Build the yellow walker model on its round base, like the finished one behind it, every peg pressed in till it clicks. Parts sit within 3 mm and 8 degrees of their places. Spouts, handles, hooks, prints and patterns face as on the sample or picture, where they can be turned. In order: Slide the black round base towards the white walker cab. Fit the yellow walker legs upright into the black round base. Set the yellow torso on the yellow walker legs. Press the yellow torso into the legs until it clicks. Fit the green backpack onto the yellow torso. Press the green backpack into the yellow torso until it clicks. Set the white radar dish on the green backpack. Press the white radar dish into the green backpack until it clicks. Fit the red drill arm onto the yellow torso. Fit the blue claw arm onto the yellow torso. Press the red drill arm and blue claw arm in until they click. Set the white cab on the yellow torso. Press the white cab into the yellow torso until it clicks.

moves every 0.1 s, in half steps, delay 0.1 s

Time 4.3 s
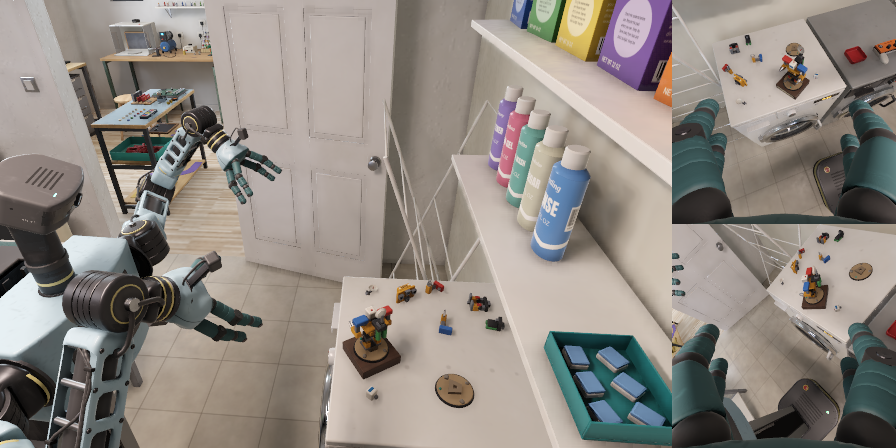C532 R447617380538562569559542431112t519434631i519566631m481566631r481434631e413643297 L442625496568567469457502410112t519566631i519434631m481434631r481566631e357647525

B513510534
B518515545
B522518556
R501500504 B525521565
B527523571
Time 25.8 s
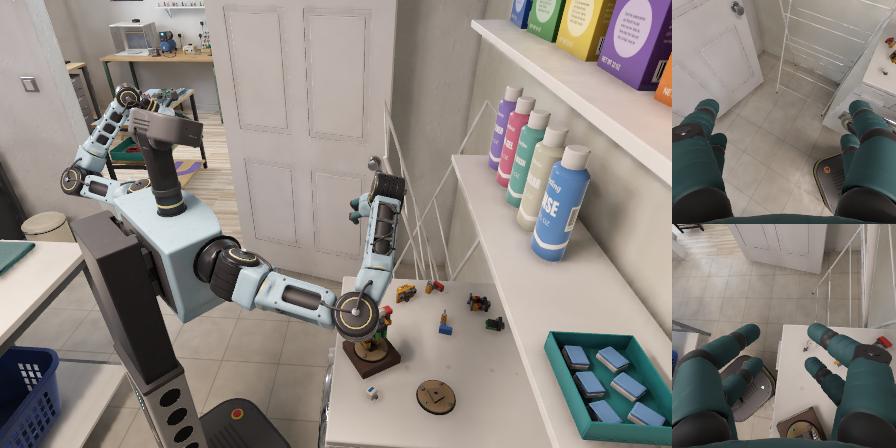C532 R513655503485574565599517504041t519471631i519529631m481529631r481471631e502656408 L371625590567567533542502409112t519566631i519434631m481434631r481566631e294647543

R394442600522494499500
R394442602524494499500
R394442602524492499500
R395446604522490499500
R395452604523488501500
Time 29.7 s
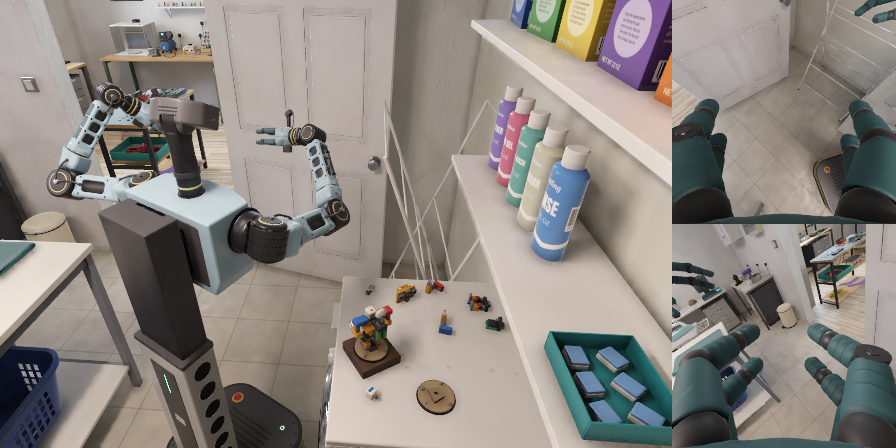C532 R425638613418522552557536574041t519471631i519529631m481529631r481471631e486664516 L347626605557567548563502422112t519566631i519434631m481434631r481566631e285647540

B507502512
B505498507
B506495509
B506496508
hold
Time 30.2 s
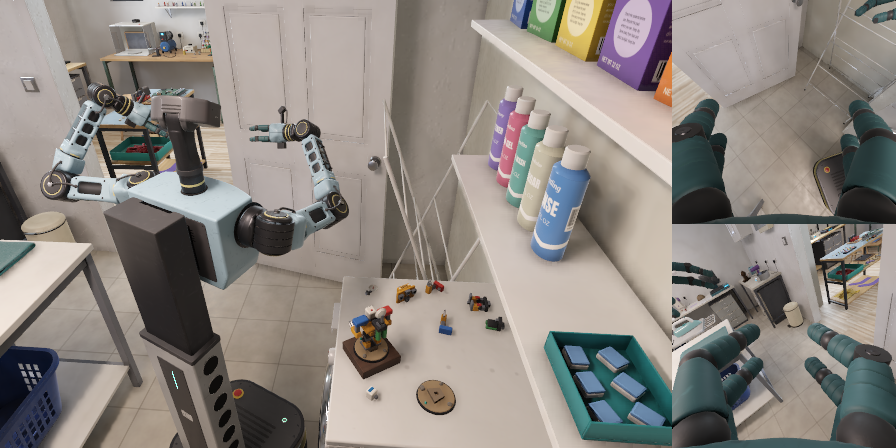C532 R421637616415522548553535577041t519471631i519529631m481529631r481471631e487664527 L343625604555566551567502426112t519566631i519434631m481434631r481566631e283647538

B502499501
B502499503
B503499504
B503498505
B505497506
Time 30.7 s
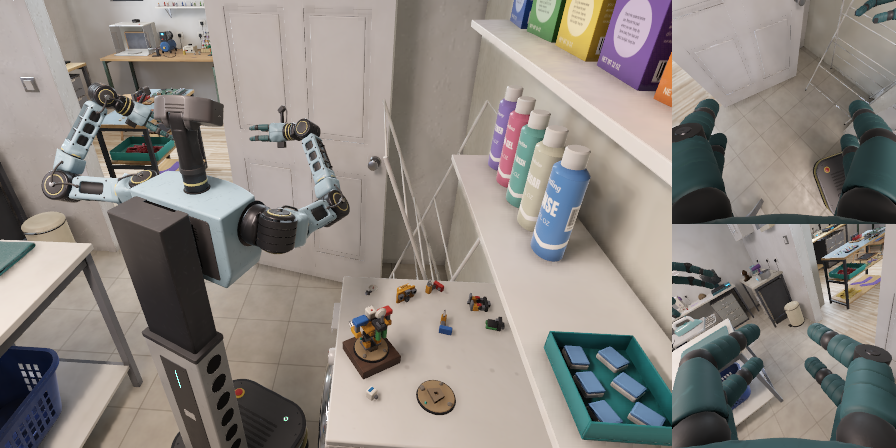C532 R420637618415522547552535578041t519471631i519529631m481529631r481471631e487664529 L343625605554566551567502426112t519566631i519434631m481434631r481566631e284647537

B506497508
B507497508
B507496509
B507495510
B508495511
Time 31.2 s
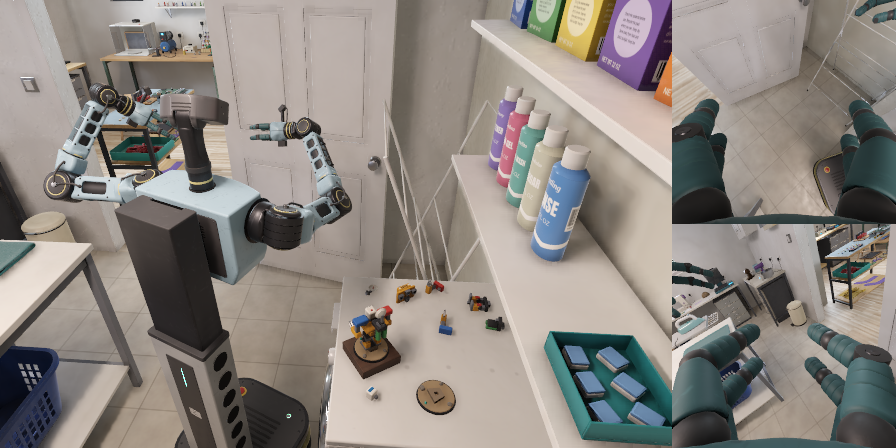C532 R420637621413522545550535579041t519471631i519529631m481529631r481471631e489664533 L343625606553567553570502428112t519566631i519434631m481434631r481566631e286647536

B509495512
B509495512
B509495512
B510495512
B510495513
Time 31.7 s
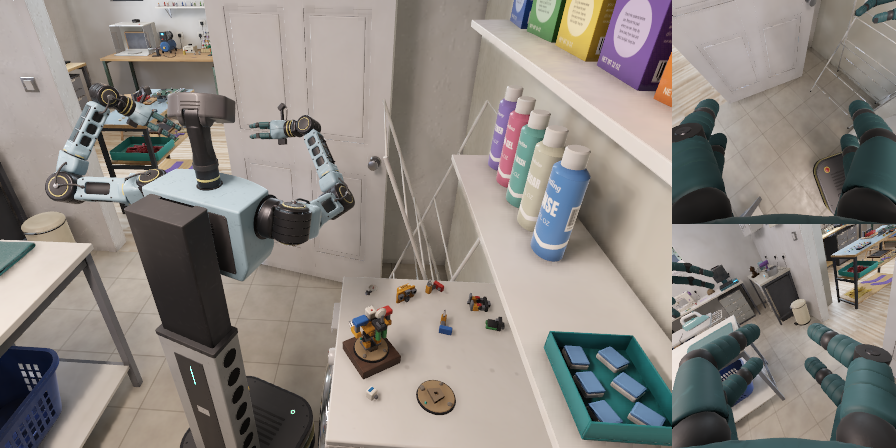C532 R419637625412522541546535581041t519471631i519529631m481529631r481471631e491664540 L342625606550567555573502431112t519566631i519434631m481434631r481566631e288647534

B510495513
B510495513
B510494513
B509494512
B509495511
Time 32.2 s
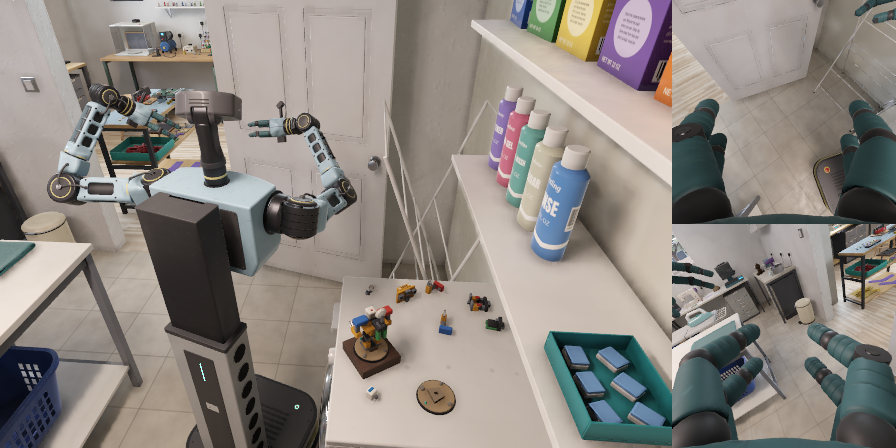C532 R417637629410522537543535583041t519471631i519529631m481529631r481471631e493664547 L341625607548567557576502435112t519566631i519434631m481434631r481566631e291647532

B509496511
B508496511
B507496510
B507496509
B506497508
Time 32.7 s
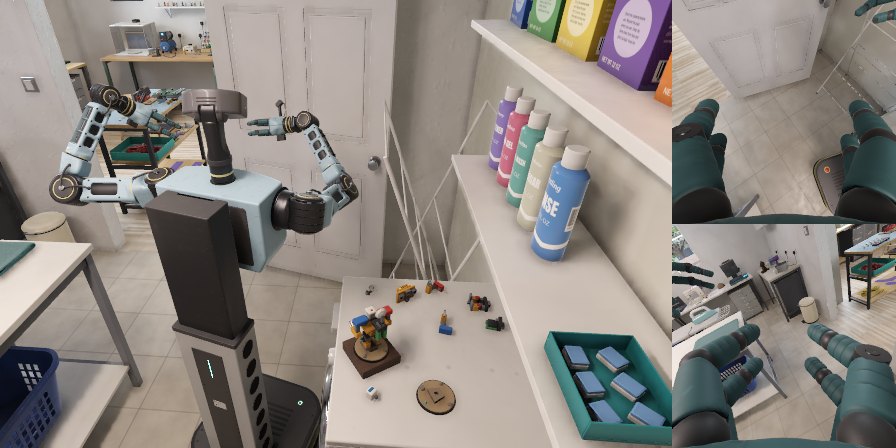C532 R415637632408522533539535585041t519471631i519529631m481529631r481471631e495664554 L341625607546567559578502438112t519566631i519434631m481434631r481566631e293647531

B505497507
B504497505
B504498504
B503499503
B501499502
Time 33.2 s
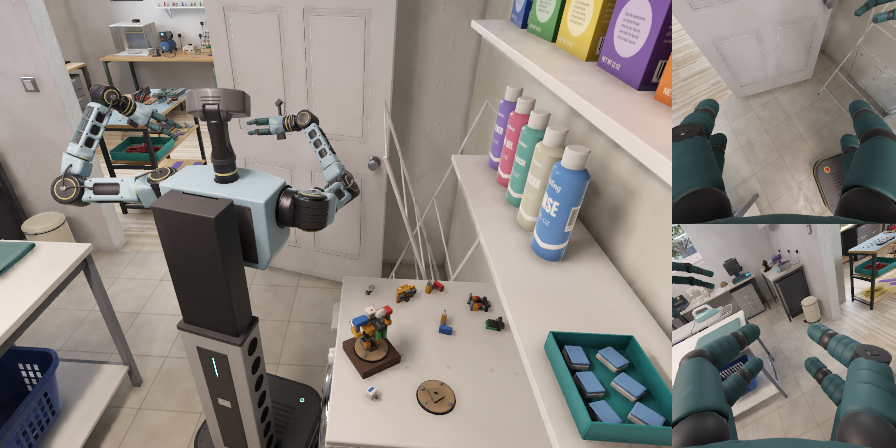C532 R415637634408522531538535586041t519471631i519529631m481529631r481471631e496664558 L341625607544567560579502439112t519566631i519434631m481434631r481566631e294647530

hold
B500500501
hold
B502499502
B503499503
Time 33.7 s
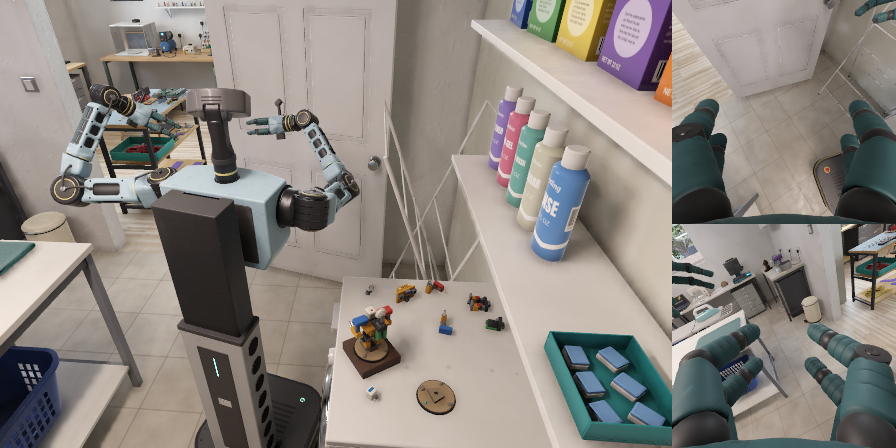C532 R414637634408522531537535586041t519471631i519529631m481529631r481471631e496664558 L340625607544566560580502440112t519566631i519434631m481434631r481566631e295647530

B503498504
B503498504
B503498504
B504498505
B504498506
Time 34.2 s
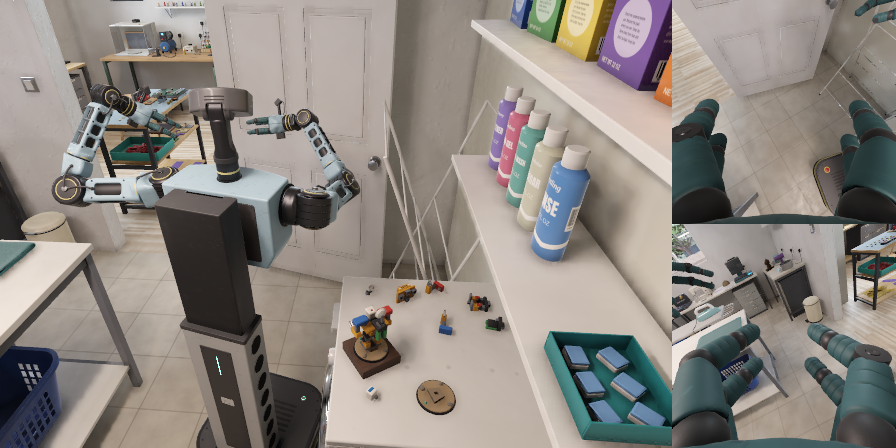C532 R414637635407522530536535586041t519471631i519529631m481529631r481471631e496664561 L340625607543567561581502441112t519566631i519434631m481434631r481566631e295647530

B505498506
B505497506
B505497506
B505497506
B505498506
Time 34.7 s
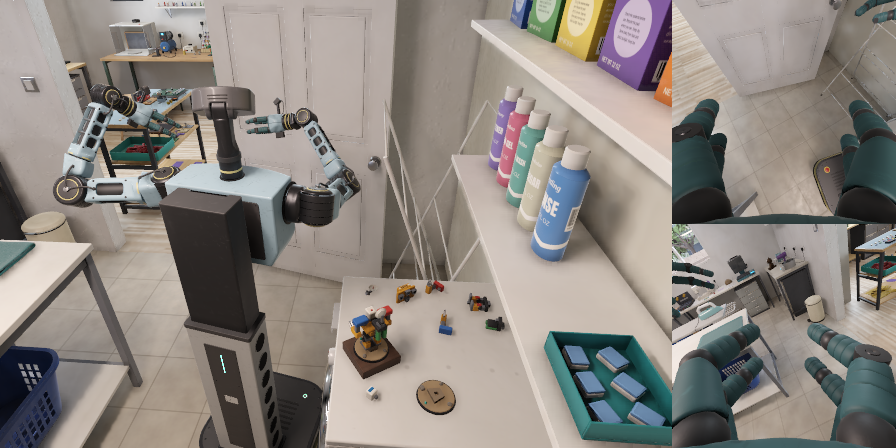C532 R413637637406522528534535587041t519471631i519529631m481529631r481471631e497664564 L340625608542567562582502443112t519566631i519434631m481434631r481566631e297647529

B505497507
B505496508
B505495507
B495503493
B490506484
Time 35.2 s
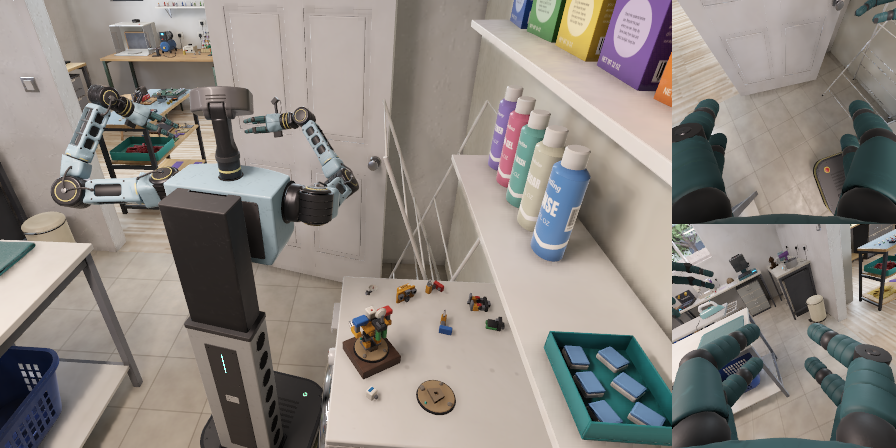C532 R411637637406522526533535588041t519471631i519529631m481529631r481471631e497664567 L338625607541566563583502444112t519566631i519434631m481434631r481566631e297647529

B490506484
hold
hold
hold
hold
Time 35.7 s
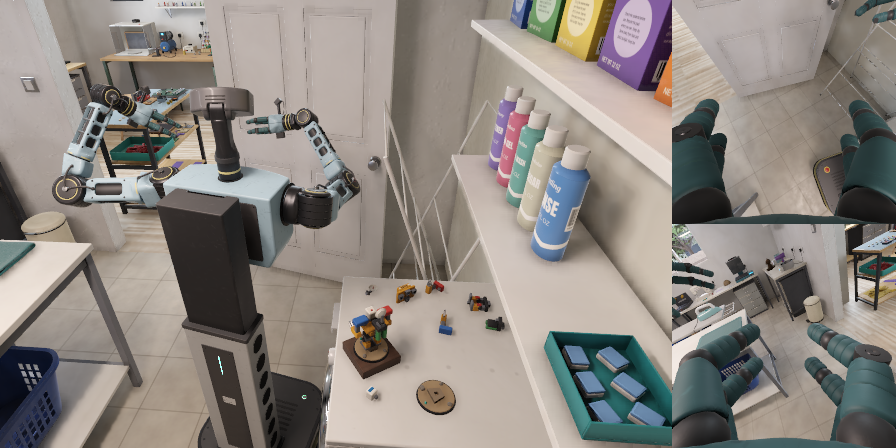C532 R414637636407522529535535587041t519471631i519529631m481529631r481471631e497664562 L340625607543566561581502441112t519566631i519434631m481434631r481566631e296647530

hold
hold
hold
hold
hold
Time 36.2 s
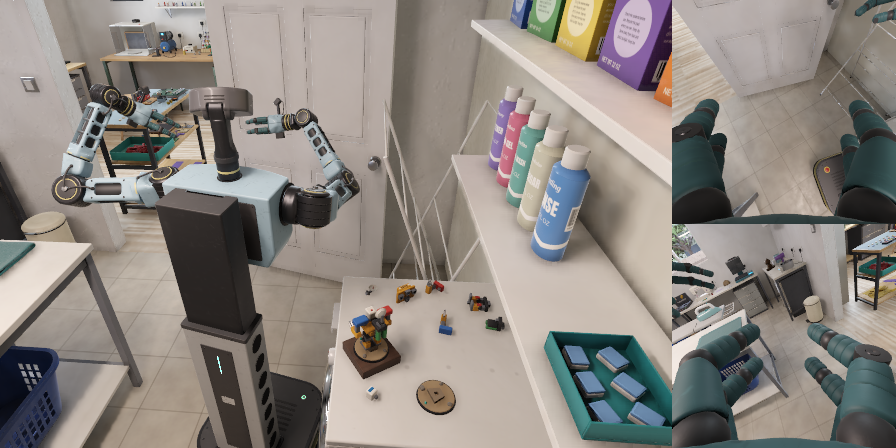C532 R413637636407522529536535587041t519471631i519529631m481529631r481471631e496664562 L340625608543566561581502441112t519566631i519434631m481434631r481566631e295647530

hold
hold
hold
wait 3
B498501497
B496502495
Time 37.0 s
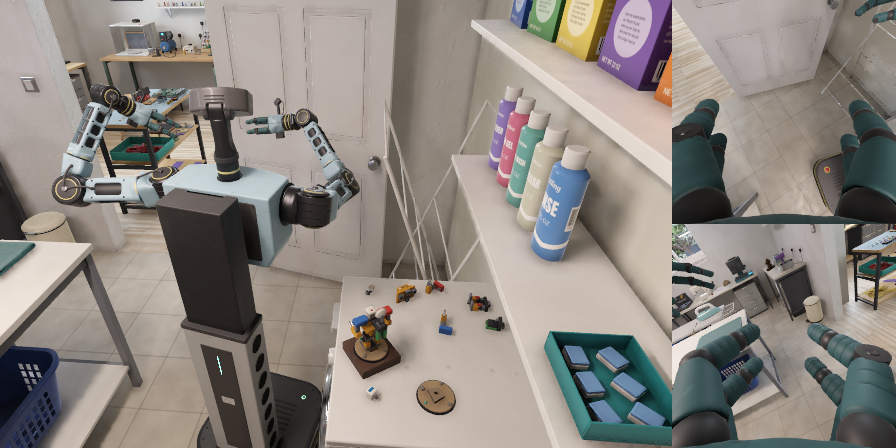C532 R413637636407522529536535587041t519471631i519529631m481529631r481471631e496664562 L340625608543567561581502441112t519566631i519434631m481434631r481566631e295647530

B495503493
B496502495
B502500500
B505505493
B506514476
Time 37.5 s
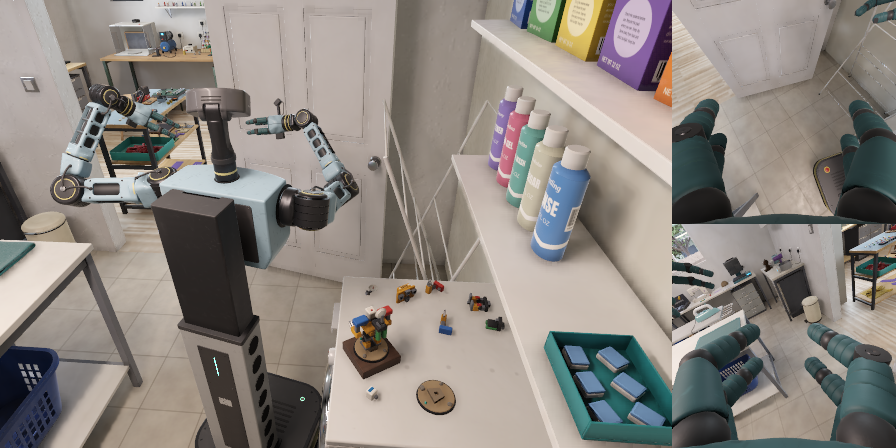C532 R414637634407522531537535586041t519471631i519529631m481529631r481471631e496664560 L340625607544566561580502440112t519566631i519434631m481434631r481566631e295647530

B507524456
B510531443
B512537434
B512540428
B513540427
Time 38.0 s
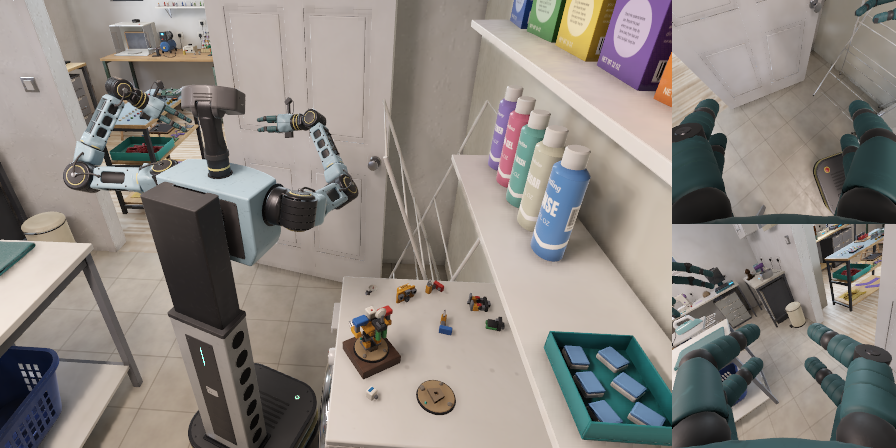C532 R425637642413522545550535579041t519471631i519529631m481529631r481471631e494664555 L348625626553566553570502428112t519566631i519434631m481434631r481566631e291647557

B513538429
B512535436
B509529446
B507522459
B504514475
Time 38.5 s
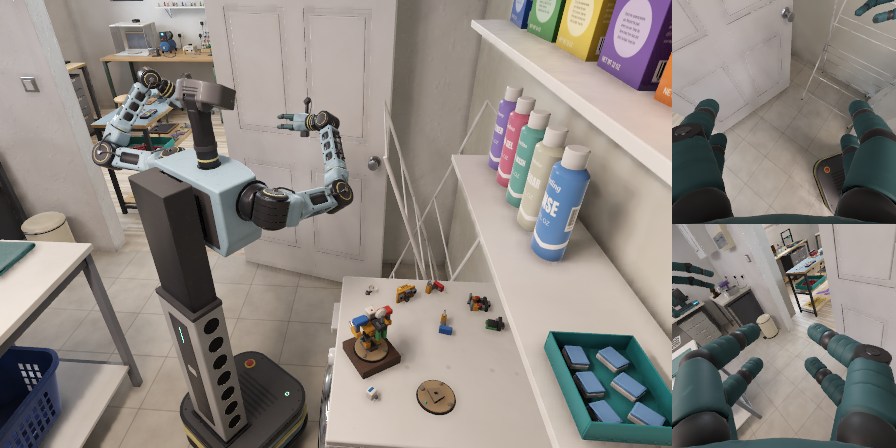C532 R444637648426522564567535565041t519471631i519529631m481529631r481471631e490664547 L365625652564567539550502414112t519566631i519434631m481434631r481566631e293647598

hold
hold
hold
hold
hold
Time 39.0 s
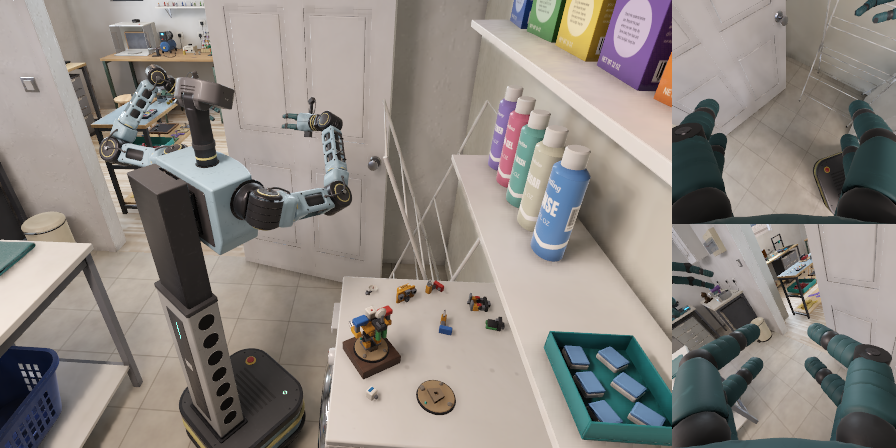C532 R447637648429522567570535562041t519471631i519529631m481529631r481471631e489664545 L369625655565566536547502412112t519566631i519434631m481434631r481566631e294647605

R500504490497498505500t500498500i500502500m500502500r500498500
R504508472494496510500t500487500i500513500m500513500r500487500
R513518442486490522500m500513500
R522528415479488532500
R530540389473488541500
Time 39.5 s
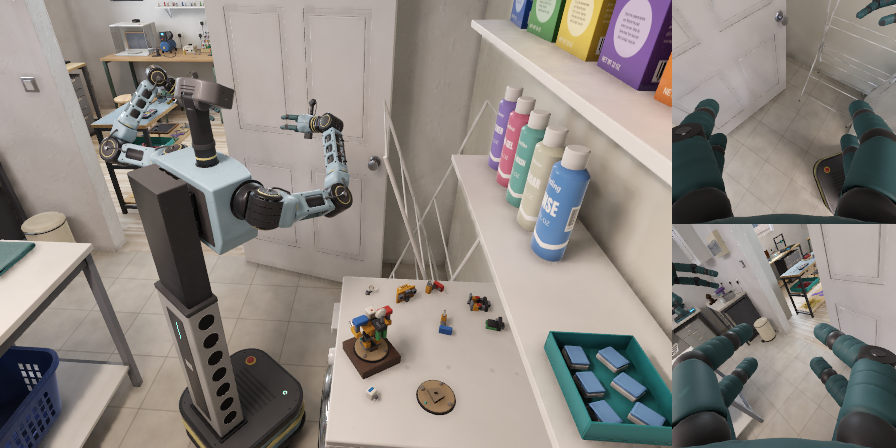C532 R447638645427521565567540562059t519462631i519537632m481537631r481463632e490666543 L368625656565567536547502412112t519566631i519434631m481434631r481566631e294647605

R536548371468490546500 L501498496
R540550360466496547500
R540552353465504543500
R541552349465514537500
R541552349463520527500
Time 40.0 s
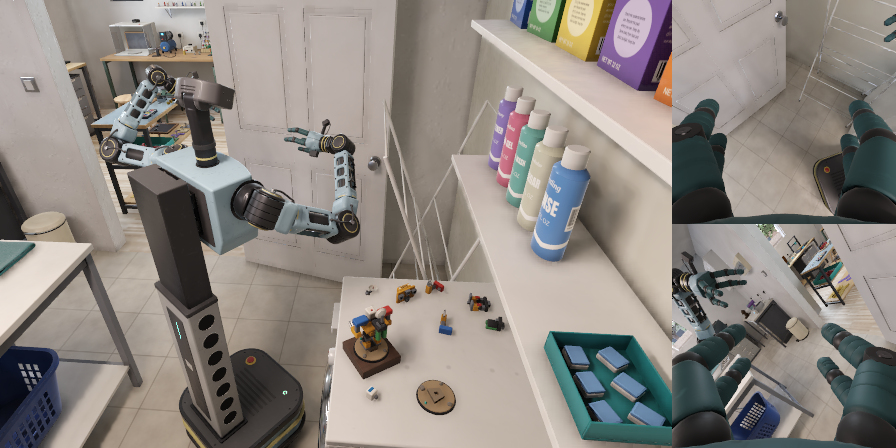C532 R454647622421511560550569553067t519458631i519541631m481541631r481458631e495682525 L369625655565567536547502412112t519566631i519434631m481434631r481566631e294647605

R544554350461526517500e524512316
R545554354461528507500
R549554357458530497500
R554556360458528489500
R561556365459526481500
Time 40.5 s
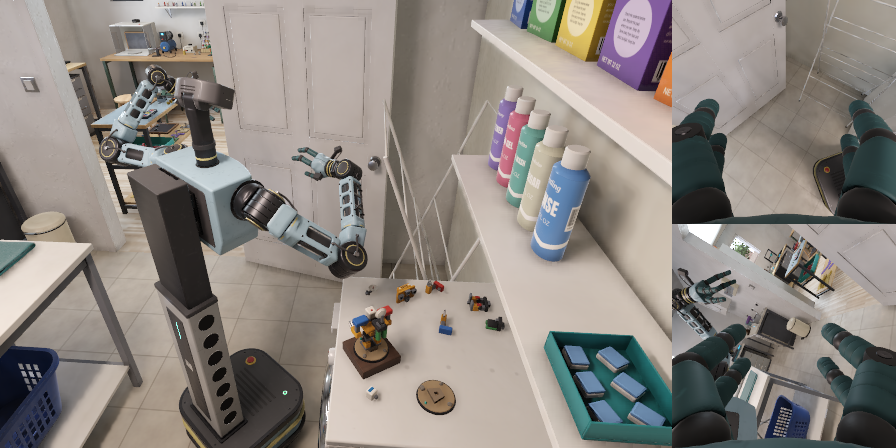C532 R464657595431518570547584525067t519458631i519541631m481541631r481458631e499685489 L369625655566566536547502412112t519566631i519434631m481434631r481566631e294647605

R567556370459520474500
R571554373460516468500e473400365
R574550376461510466500e462438396
R577548378463508465500
R582546376465510465500
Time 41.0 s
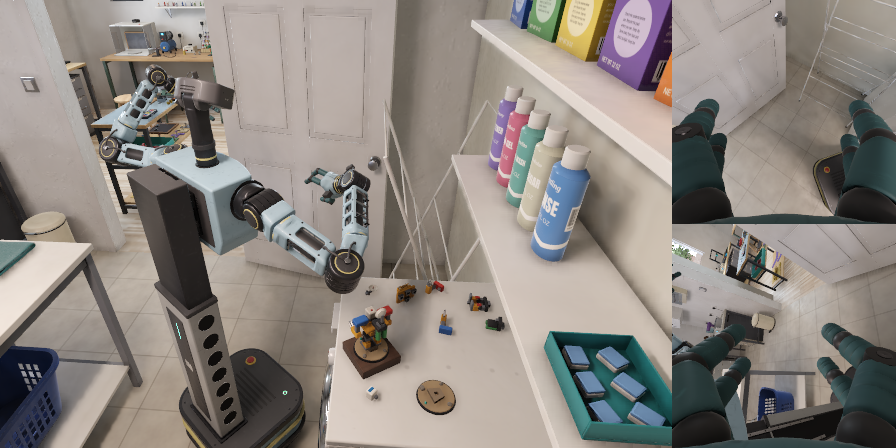C532 R476667572446543573560580498067t519458631i519541631m481541631r481458631e495669459 L369625655565566536547502412112t519566631i519434631m481434631r481566631e294647605

R588544375468514466500
R590542375470518466500
R590540373470522468500
R589538371472528469500
R589538371473534471500
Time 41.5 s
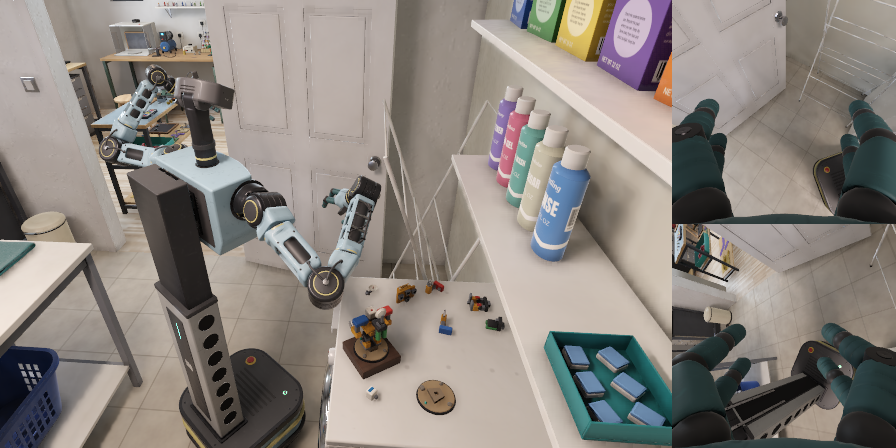C532 R494677546466569564576561475067t519458631i519542631m481541631r481458631e483677451 L369625655565567536547502412112t519566631i519434631m481434631r481566631e294647605

R587538371475542471500
R587538371475550471500
R588538373475556473500
R588540373476560475500
R591542377476564475500e434516482
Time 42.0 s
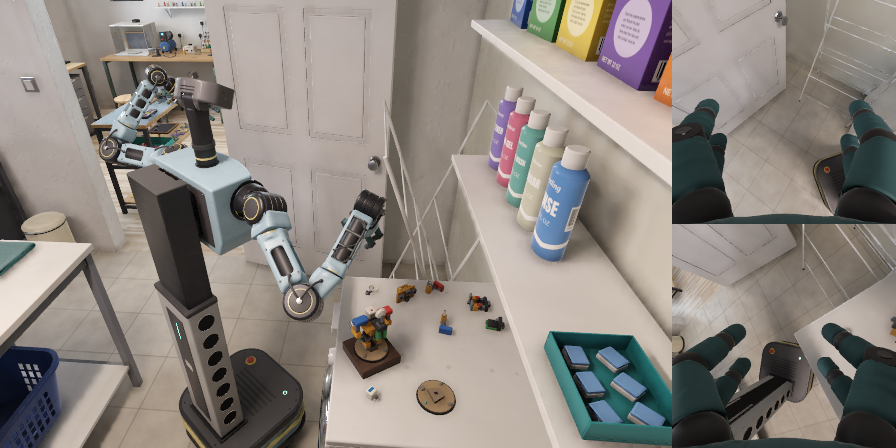C532 R510684524494581559575543450067t519458631i519542631m481541631r481458631e469685447 L369625655565567536547502412112t519566631i519434631m481434631r481566631e294647605

R593546378474568477500e443508482
R594546382474572477500e453502484
R596548384473572480500
R599548387471572480500
R602548388469572482500
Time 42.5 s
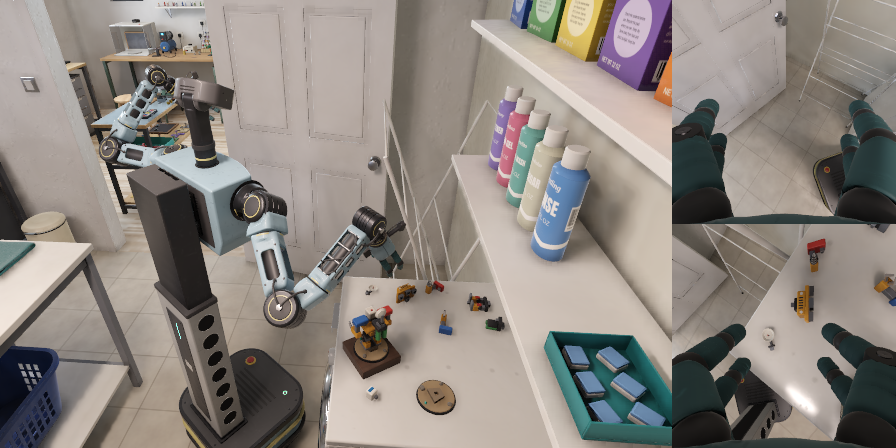C532 R530693499531587538547521414067t519458631i519542631m481541631r481458631e459687444 L368625655565566536547502412112t519566631i519434631m481434631r481566631e294647605

R602548390465572483500
R602548390464570486500e531474491
R602546390462570488500e546466494
R604544390461568490500e561460498
R602542390461566492500e575456505
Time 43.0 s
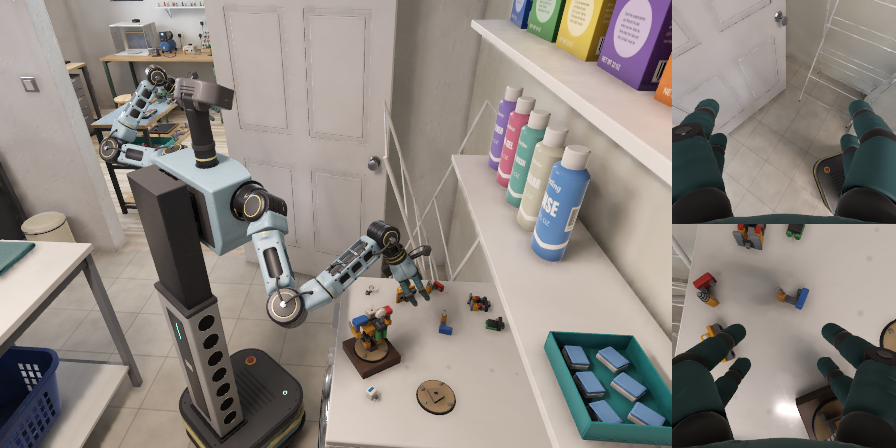C532 R550703477548588500504498400067t519458631i519542631m481541631r481458631e462684443 L369625655565566536547502412112t519566631i519434631m481434631r481566631e294647605

R595538396462562494500e581454512
R585530405464556496500e580454517
R565522424470544497500e568458517
R545512445479532497500
R525506466
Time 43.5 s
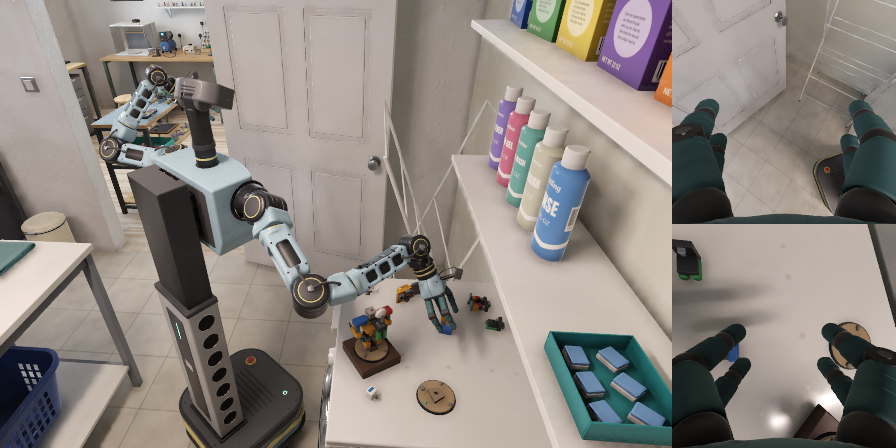C532 R568710458542582462466475409067t519458631i519542631m481541631r481458631e477675445 L369625655565566536547502412112t519566631i519434631m481434631r481566631e294647605

hold
R504500491496504499500
hold
hold
R500498500500500500500
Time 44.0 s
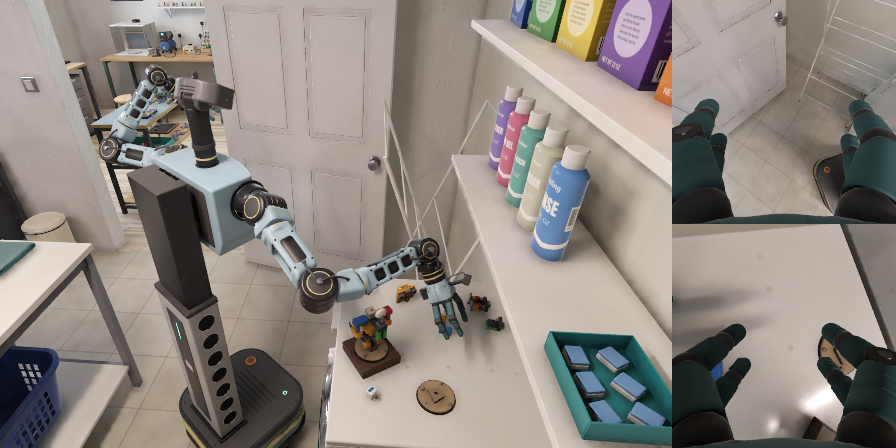C532 R571711453539579454458470414067t519458631i519542631m481541631r481458631e480673446 L369625655565566536547502412112t519566631i519434631m481434631r481566631e294647605

hold
B506500500
B516500500
B528500501
B538500501
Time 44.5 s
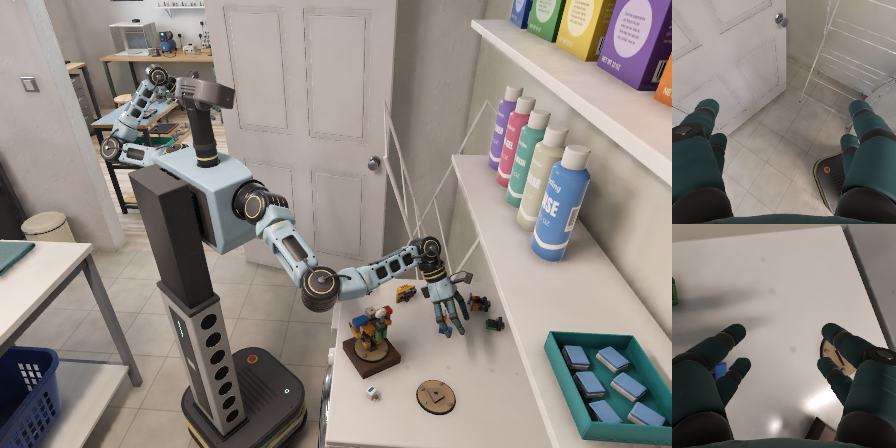C532 R573710455540579454458471414067t519458631i519542631m481541631r481458631e482672448 L370625656566566536547502412112t519566631i519434631m481434631r481566631e296647607

B548500501
B555500501
B560501502
B562501502
B562500502
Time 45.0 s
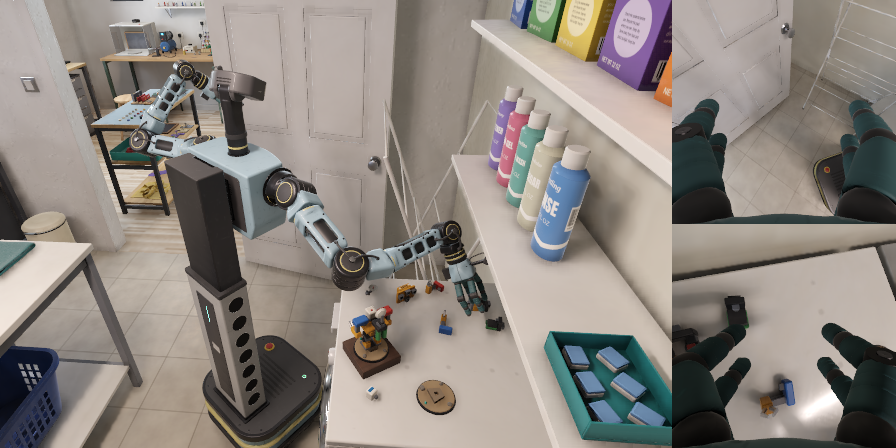C532 R593711476540579454459471414067t519458631i519542631m481541631r481458631e500672467 L389625677565566537547502412112t519566631i519434631m481434631r481566631e313647624

B559500501
B555500501
B549501501
B540500501
B530500501
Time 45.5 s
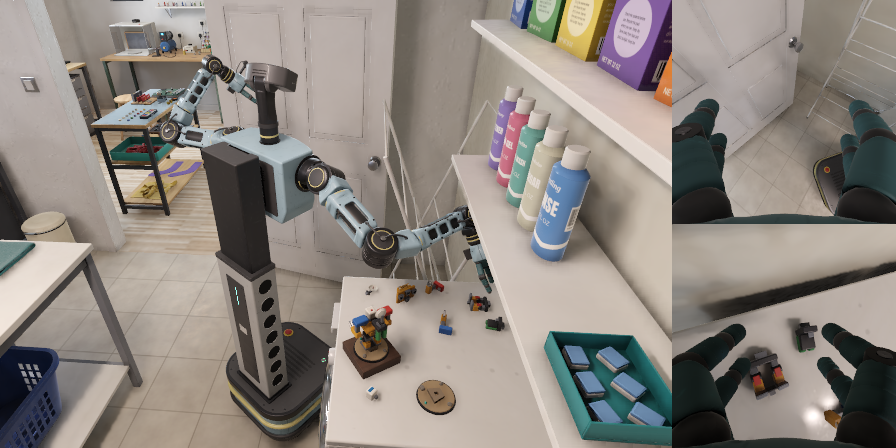C532 R613711499540579454459470414067t519458631i519542631m481541631r481458631e521672489 L409625699565567537548502412112t519566631i519434631m481434631r481566631e333647646

B519500501
hold
hold
hold
hold
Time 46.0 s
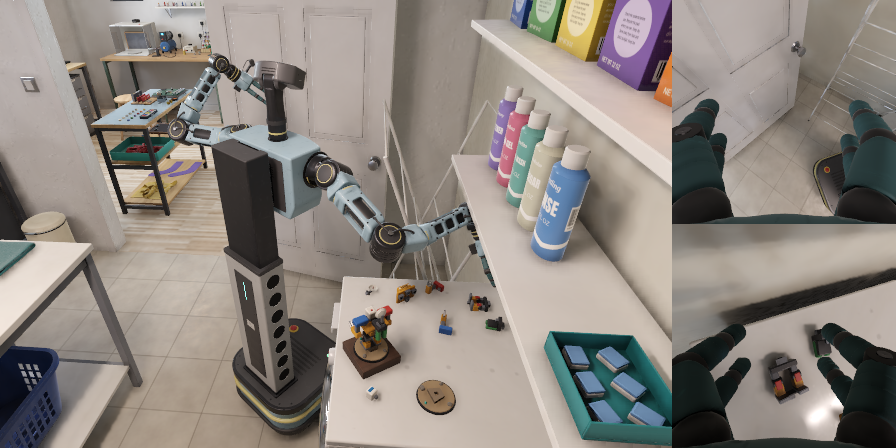C532 R617711503540579454459470414067t519458631i519542631m481541631r481458631e527673495 L412625703565566537548502412112t519566631i519434631m481434631r481566631e339647652

hold
hold
hold
hold
hold
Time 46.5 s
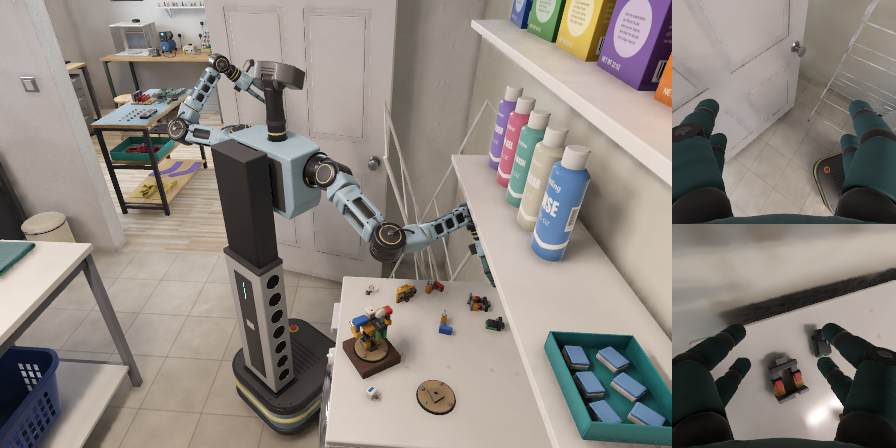C532 R617711504540579454459470414067t519458631i519542631m481541631r481458631e527672495 L413625703565567537548502412112t519566631i519434631m481434631r481566631e339647652

R496502499503498503500
R493506497506498509500
R487512495515494521500
R482518492524492532500
R475524489530488540500
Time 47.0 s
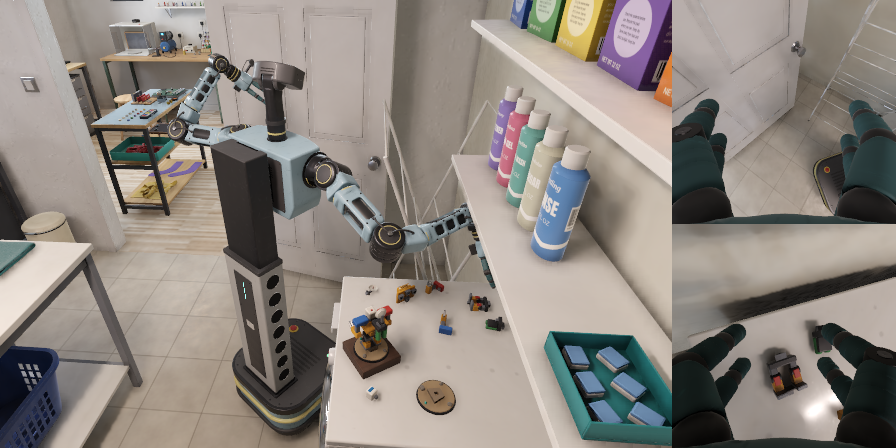C532 R616712503536584458463472412067t519458631i519542631m481541631r481458631e527673496 L413625703565567537548502412112t519566631i519434631m481434631r481566631e339647652

R470530486535486547500
R468532487540484550500
R466534487544482549500
R469530489543484545500
R471528488540486540500e530478514
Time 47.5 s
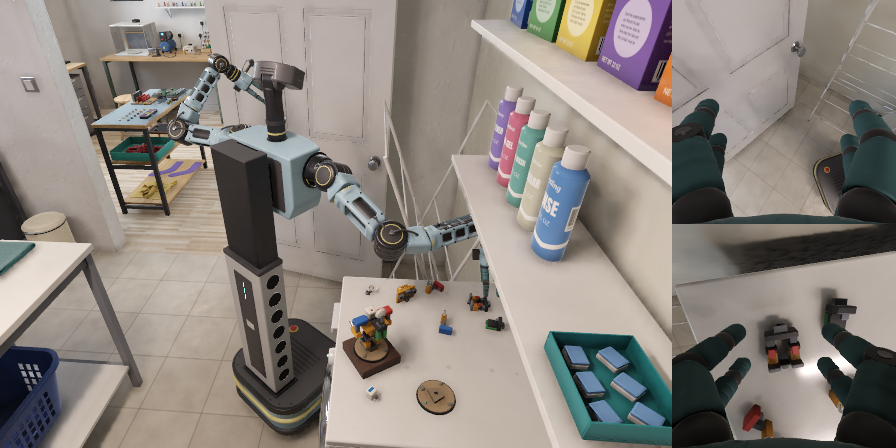C532 R610719501510598483479486403067t519458631i519542631m481541631r481458631e529672497 L413625703565566537548502412112t519566631i519434631m481434631r481566631e339647652

R477522491530488532500e527476512
R484514493521492522500
R491508496
R495502497505498505500
R498500498
